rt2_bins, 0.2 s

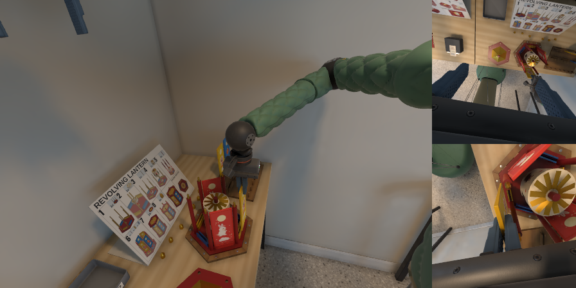R 512 -335 237, 0 0 -100, 100 8 0, 5. L 738 -65 747, 0 0 -100, 0 -100 0, 110. Base. Camera 350 162 710, 39 -79 -48, -92 -39 -9

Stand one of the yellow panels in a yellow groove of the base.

0 136 129 115 128 128 128 254 128 128 128 128 128 128 0 128 128 128
